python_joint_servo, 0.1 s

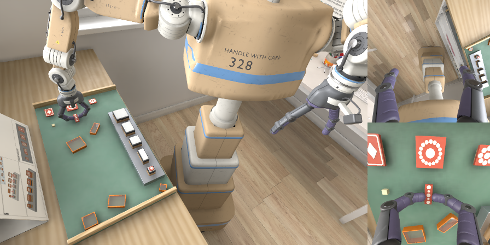R joints 54 105 -131 90 -13 8 -38, -3 -645 18, 0 0 -100, -43 90 0, 11, tips 0 -14 131, 0 14 131. L joints 135 -5 -107 85 -74 46 -90, 345 36 386, 0 0 -100, 0 -100 0, 126, tips 0 75 146, 0 -74 147. Torso joints 620. Base. Camera 670 -359 767, -66 17 -74, 10 98 15
right.servo_j([0.941, 1.835, -2.294, 1.578, -0.227, 0.146, -0.662])
right.gripper.move(0.011)
right.move_thumb(0.000, -0.014, 0.131)
right.move_index(0.000, 0.014, 0.131)
left.servo_j([2.349, -0.081, -1.860, 1.484, -1.285, 0.800, -1.573])
left.gripper.move(0.126)
left.move_thumb(0.000, 0.075, 0.146)
left.move_index(0.000, -0.074, 0.147)
torso.move(0.620)
base.move(0.000, 0.000, 0.000)

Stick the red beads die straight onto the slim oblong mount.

right.servo_j([0.940, 1.836, -2.294, 1.579, -0.228, 0.146, -0.662])
right.gripper.move(0.008)
right.move_thumb(0.000, -0.016, 0.130)
right.move_index(0.000, 0.009, 0.131)
left.servo_j([2.349, -0.080, -1.859, 1.485, -1.285, 0.800, -1.573])
